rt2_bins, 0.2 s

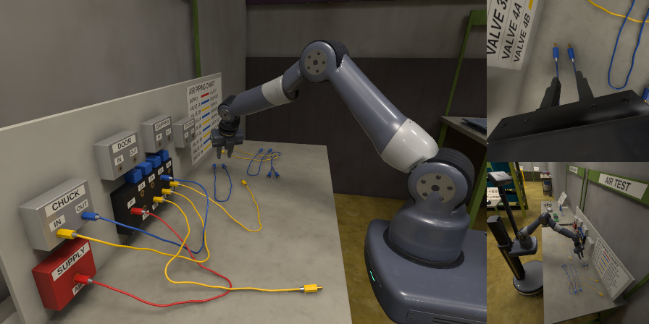R 645 -349 83, 25 -42 -87, -85 -52 0, 30. Base. Camera 343 639 458, 21 -91 -37, -97 -22 0

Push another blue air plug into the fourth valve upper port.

0 148 99 121 128 130 99 186 128 128 128
